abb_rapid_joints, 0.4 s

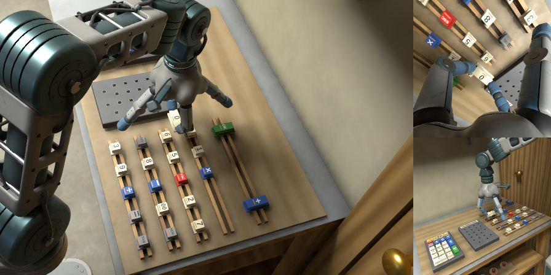R joints 3 -50 15 103 1 62 -57, 484 261 82, 1 0 -100, -23 97 0, 40, tips 0 -30 157, 113 0 147, 0 29 157, -113 0 147. Torso joints 529. Camera 406 -337 865, 14 56 -82, 99 -10 10
MoveAbsJ [3.4,-50.2,14.9,102.9,0.8,61.9,-57.2], vmax, fine, tool0;
g_MoveTo 40.1;
Set_thumb [0.0,-30.1,157.3];
Set_index [113.2,0.0,147.3];
Set_middle [0.0,29.0,157.4];
Set_ring [-113.2,0.0,147.3];
Set_torso [529.2];

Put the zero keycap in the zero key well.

MoveAbsJ [-4.6,-56.4,11.1,108.0,0.2,60.8,-42.6], vmax, fine, tool0;
g_MoveTo 25.6;
Set_thumb [0.0,-26.2,156.2];
Set_index [110.7,0.0,148.8];
Set_middle [0.0,22.8,155.5];
Set_ring [-110.7,0.0,148.8];
